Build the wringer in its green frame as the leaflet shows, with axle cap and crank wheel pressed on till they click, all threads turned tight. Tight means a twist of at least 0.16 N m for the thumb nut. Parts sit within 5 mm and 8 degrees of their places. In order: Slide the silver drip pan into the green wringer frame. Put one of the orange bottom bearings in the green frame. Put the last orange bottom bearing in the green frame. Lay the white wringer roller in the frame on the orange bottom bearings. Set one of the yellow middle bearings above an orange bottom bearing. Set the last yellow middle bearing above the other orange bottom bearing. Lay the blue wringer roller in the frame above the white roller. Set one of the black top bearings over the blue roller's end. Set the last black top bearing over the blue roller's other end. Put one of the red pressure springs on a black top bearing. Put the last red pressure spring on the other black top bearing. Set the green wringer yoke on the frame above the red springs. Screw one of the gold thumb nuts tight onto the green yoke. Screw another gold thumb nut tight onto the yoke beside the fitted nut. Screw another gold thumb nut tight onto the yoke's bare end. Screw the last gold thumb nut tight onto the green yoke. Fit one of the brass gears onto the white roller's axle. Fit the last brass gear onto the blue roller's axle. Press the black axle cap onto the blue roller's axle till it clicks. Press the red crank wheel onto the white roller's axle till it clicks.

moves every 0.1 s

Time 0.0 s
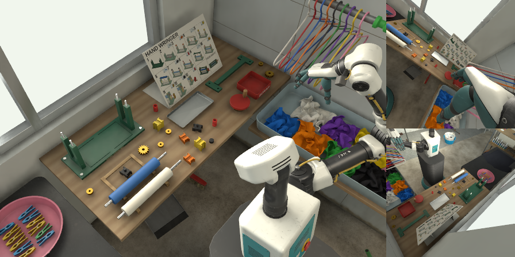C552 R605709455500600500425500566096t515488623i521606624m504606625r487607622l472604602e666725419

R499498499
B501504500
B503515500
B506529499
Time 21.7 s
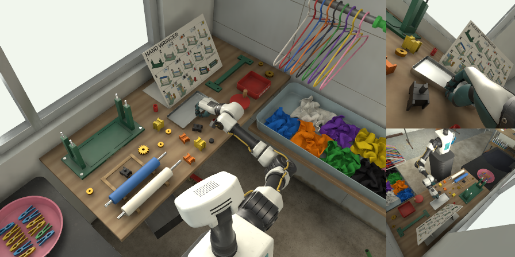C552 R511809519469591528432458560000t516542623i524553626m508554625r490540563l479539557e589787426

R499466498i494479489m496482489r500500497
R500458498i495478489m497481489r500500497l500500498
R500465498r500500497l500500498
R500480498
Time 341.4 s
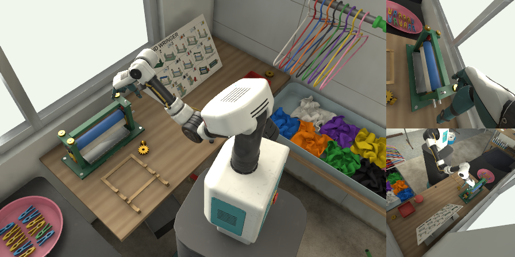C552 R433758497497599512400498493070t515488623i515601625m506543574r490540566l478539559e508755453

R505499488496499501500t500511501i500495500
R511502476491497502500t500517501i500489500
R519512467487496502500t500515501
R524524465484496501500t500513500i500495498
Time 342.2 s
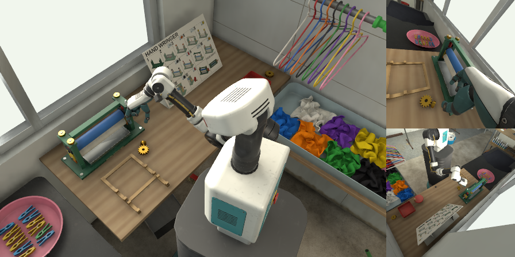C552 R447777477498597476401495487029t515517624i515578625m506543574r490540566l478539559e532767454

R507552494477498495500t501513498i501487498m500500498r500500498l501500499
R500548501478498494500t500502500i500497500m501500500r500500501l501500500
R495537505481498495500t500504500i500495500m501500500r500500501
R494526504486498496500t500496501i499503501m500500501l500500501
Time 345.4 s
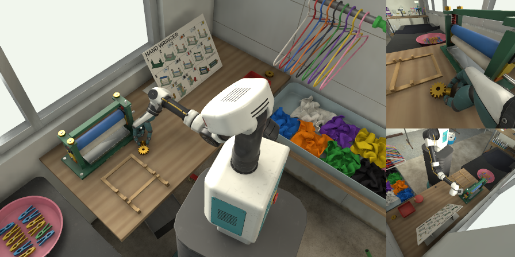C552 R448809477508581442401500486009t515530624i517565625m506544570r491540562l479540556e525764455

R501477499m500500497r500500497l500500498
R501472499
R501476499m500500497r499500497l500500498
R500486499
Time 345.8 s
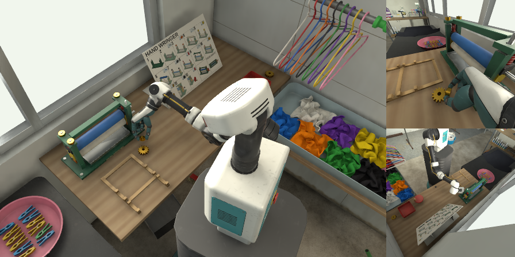C552 R448800477508581442401500486010t515530624i515565625m507544567r490540559l479540553e527763457

R500495498500500500500m500500497r500501498l500501498
hold
hold
Rm500501499r499502499l500501499
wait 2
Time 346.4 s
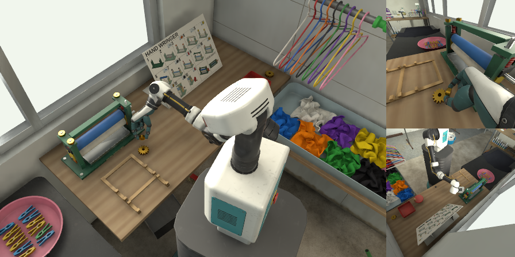C552 R448799477508581442401500486010t515530624i515565625m507544563r490542556l478542551e528763457

R503490498506503498500
R506479498512506495500
R508469497517509492500
R507463497521511491500
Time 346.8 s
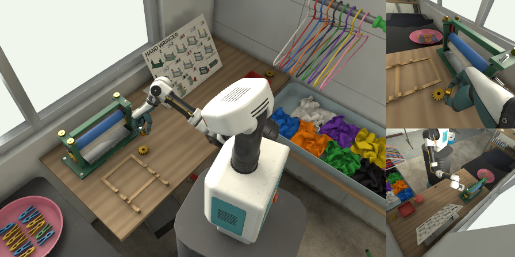C552 R450791477510590457400509497010t515530624i515565625m507545563r490542556l478542551e531766455

R503461498523512491500
R498459501524512490500
R491459506524511490500
R485459508525510489500
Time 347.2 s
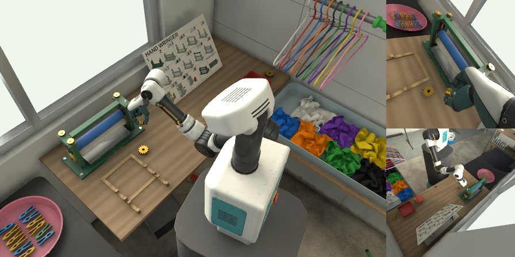C552 R449776480516598486403519518010t515530624i515565625m507545563r490542556l478542551e520768445

R482462509525510489500
R480463509525510489500
R480467510525510489500
R481470510525510490500
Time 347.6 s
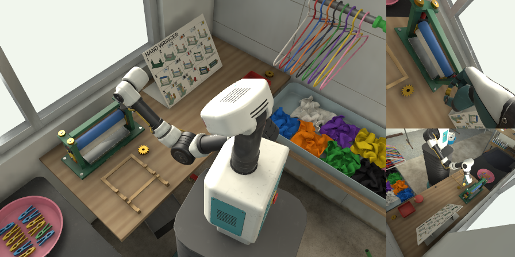C552 R442762485530594516411522540010t515530624i515565625m507545563r490542556l478542551e499759432

R482475511527509491500
R483480511527508491500
R484487512527508491500
R485492512527508492500
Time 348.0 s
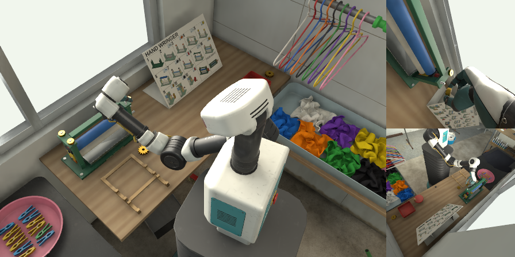C552 R436755492545578543420513558010t515530624i515565625m507545563r490542556l478542551e490753422

R487500512527507493500
R489506510526505494500
R493516506518503496500
R497520502509501498500
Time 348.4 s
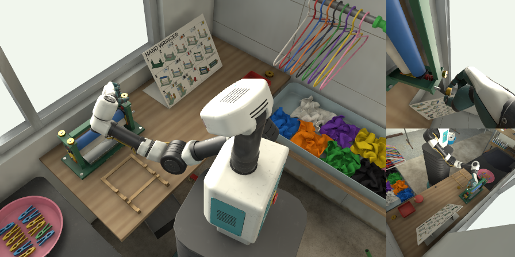C552 R432758496553559561425500566010t515530624i515565625m507545563r490542556l478542551e490754419

R500514500
hold
R500499499
hold
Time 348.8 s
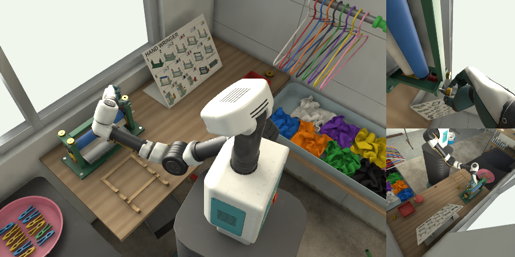C552 R432761497553558561425500566010t515530624i515565625m507545563r490542556l478542551e491756418

hold
hold
R501498498
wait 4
R500498498501501500500
R500501498
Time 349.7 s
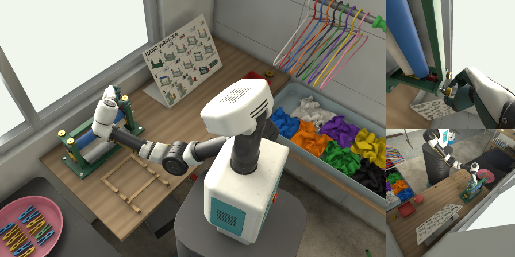C552 R432761497553558561425499566010t515530624i515565625m507545563r490542556l478542551e491756418

R501505498
R501508498
R501508499
hold
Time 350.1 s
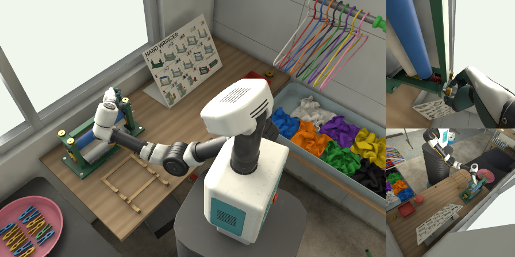C552 R432765496554558561425499566010t515530624i515565625m507545563r490542556l478542551e492757418

hold
R501499498
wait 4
Rt501512497i502487496
Rt501500500i500499500
Rt500498500i500502500
Rt500496500i500504500
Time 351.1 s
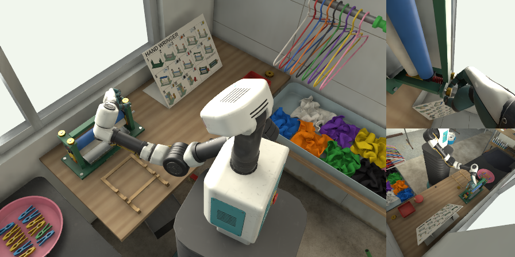C552 R432765496554558561425499566012t515528624i515567625m507545563r490542556l478542551e492757418

Rt500493500i500506500m500499503r500499502l500499501
Ri500506500m500500506r501497503l501497503
Ri500502500m500499507r500499506l501498505
Rm500500506r500499504
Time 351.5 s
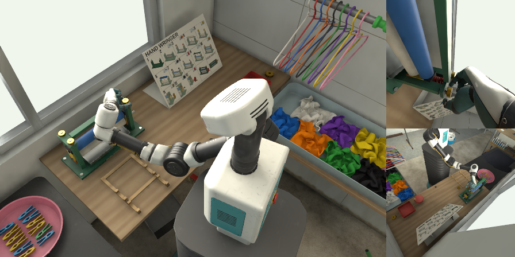C552 R432765496554558561425499566022t515522624i515573625m507544569r490540560l479539554e492757418

R500494499m500500505r500500503l500500502
R500488499m500500502r500500502l500500502
R500483499m500500502r500500502
R500482498r500500502l500500502
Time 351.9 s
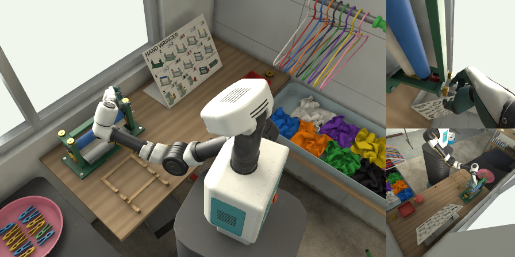C552 R432762496554558561425499566021t515522624i515572625m507543573r490540563l478539557e491756418

R501486498r500500502
Rr500500502l500500502
hold
R500498499l501500501
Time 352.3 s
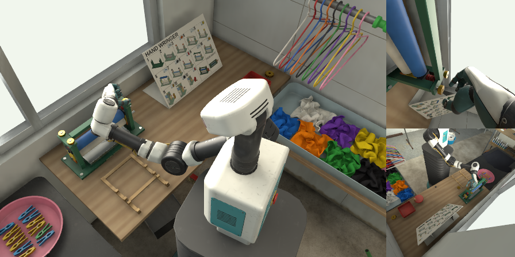C552 R432759496554558561425499566021t515522624i515572625m507543574r490540566l478539559e491755418

hold
hold
Rt500496501i501505501m499500505
Rt500486502i502515502m499501520
Rt500475501i504525501m498528544
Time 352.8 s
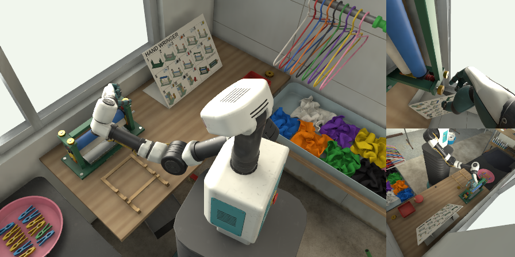C552 R432759496554558561425499566036t515513626i516583627m506543588r490540566l479539559e490755418

Rt500472498i506523499m498550545
Rt501480497i506517497m501558527
Ri505509497m502534506
Rm502517499
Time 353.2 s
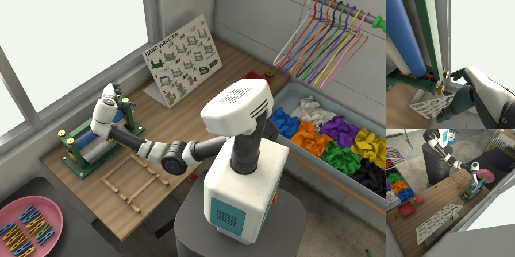C552 R432759496554558561425499566096t515488623i523603625m506601626r490540566l479539559e490755418

hold
R501498499500501500500t500505501i500496500m500493500
R500497499499505503500t500511501i500490500m500488500
R500496500498510507500t499515501m500488500
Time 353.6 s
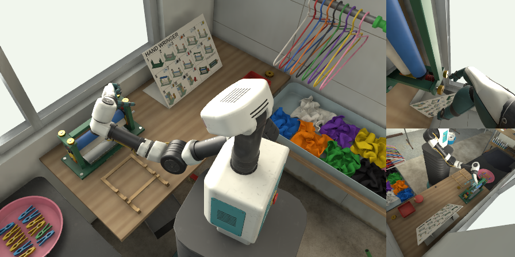C552 R432759496555560558428498570083t516496624i523594627m506595625r490540566l479539559e490754419

R500497500498512509500t499513500i500495498m500488500
R500497500498512508500t500512500i500493499m500488500
R501497499498512508500t500513500i500489500m500488500
R501496500498512509500t500512500i500488500m500488500
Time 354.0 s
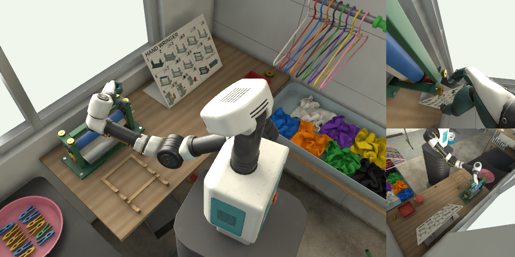C552 R432758496556569546442492581055t515512624i523583626m506580625r490540566l479539559e487750422

R501497500498512509500t500511500i500488500m500488500
R501496500499512508500t500509500i500488500m500495500
R501496500498513508500t500507500i500495500m500495500
R501496500498512508500t500503500i500495500m500497500
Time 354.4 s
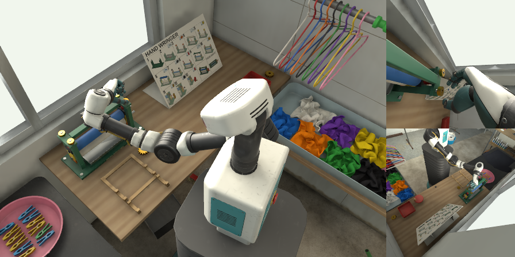C552 R432758497555576534459489590034t515523624i523572625m506571625r490540566l479539559e485745424

R501496500498512509500t500499500i500499500m500499500
R501497500498512509500t501506499i500495499m500497499r500500499
R501496500498512508500t500501500i500499500m500499500r500500501
R501497500498512508500t501508498i500496499m500496499r500500499l500500499
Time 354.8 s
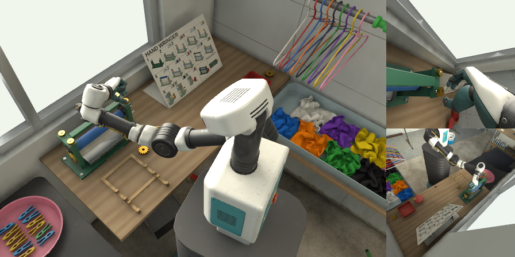C552 R432758497550584523476488596028t515526624i523568625m506569625r490540566l479539559e483741427

R501497500498512509500t500499500i500501500m500500501r500500501l500500501
R502497500498512509500m500501500
R502496499499512508500l500500501
R501496499498512508500
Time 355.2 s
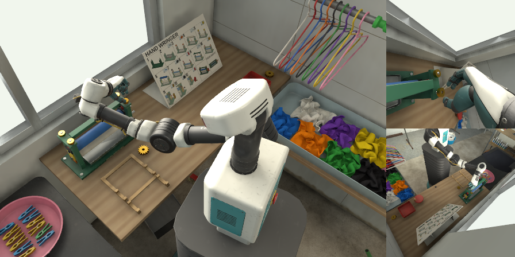C552 R432757497542590513495488599029t515525624i523569625m506569625r490540567l479539560e481737430

R501497499498512508500
R502497500498513509500
R502497500498513509500
R502496500498512509500
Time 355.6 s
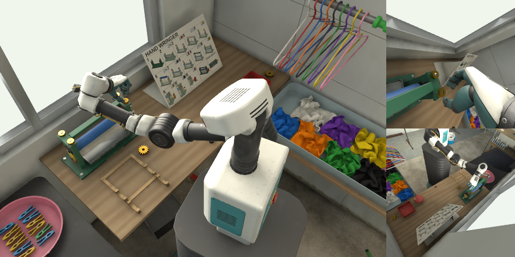C552 R432757497532595503514492599029t515525624i523569625m506569625r490540567l479539560e481734432

R502497500498512508500
R502498499498512508500
R502498499498511508500
R502499499499510507500
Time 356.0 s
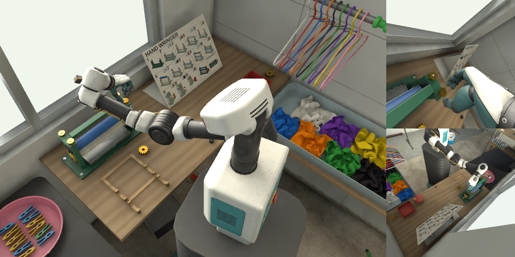C552 R432757497521598496530498595029t515525624i523569625m506569625r490540567l479539560e480732434

R502503499499508505500
R501508499499505504500
R501513499
R501513498
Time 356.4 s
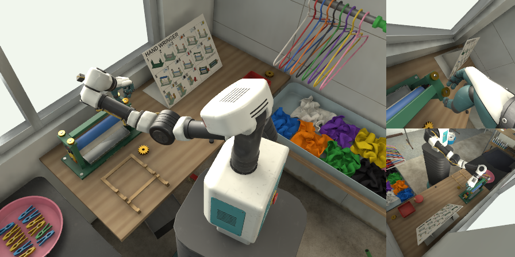C552 R432762497516598493537500593029t515525624i523569625m506569625r490540567l479539560e481733435

R501508498
hold
hold
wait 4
R499499493506500508500
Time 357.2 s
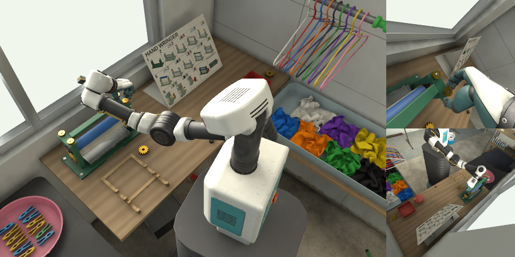C552 R432763497516598494536500593029t515525624i523569625m506569625r490540567l479539560e482734435

R500499488511501515500
R513499484509501512500
R524499486503500505500i500497500m500497500
R520499501
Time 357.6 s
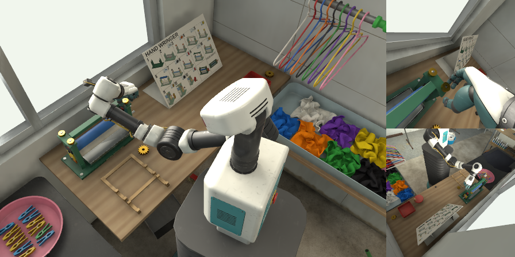C552 R436764493501600504537496593032t515525624i524574626m506569625r490540567l479539560e488749428

R507498518i499493499
R492497522i500498500
R482498516i500501500
R475498510i500501500
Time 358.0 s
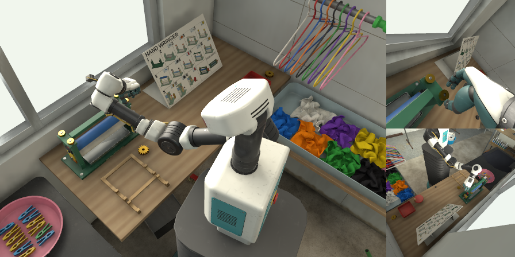C552 R435763500502600503537496593033t508520624i524568625m506569625r490540567l479539560e487744433

R474498507t508505500
R480499495t508510500
R488499481t502504500
R504499476
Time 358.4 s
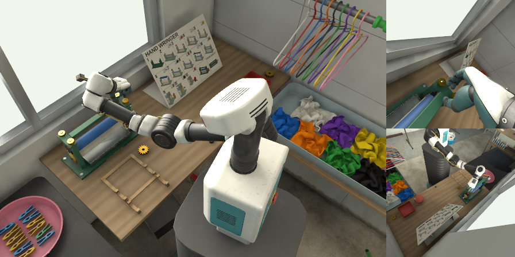C552 R426764499502600503537496593027t516527624i524568625m506569625r490540567l479539560e482737433

R520498481t499498500
R531499484t499498500
R533500486m499492498
R523499500
